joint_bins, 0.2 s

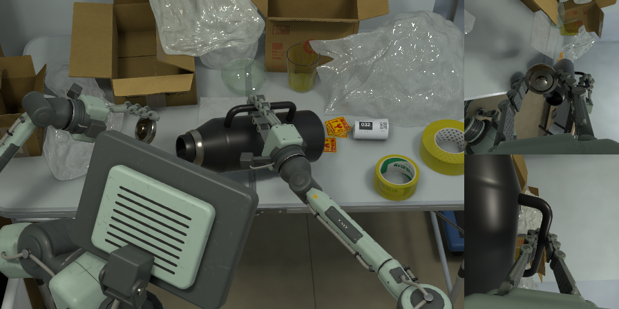R joints 85 17 -95 94 -32 -12 -137, 611 251 220, 40 91 0, 25 -11 96, 11. L joints 144 129 -115 133 91 -73 87, 427 404 166, 74 -30 -60, 61 -7 79, 63. Torso joints 232. Camera -211 -504 1356, 46 46 -76, 70 -72 -1

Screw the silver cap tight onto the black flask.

129 131 133 127 138 133 139 0 128 128 128 128 128 128 128 110 128
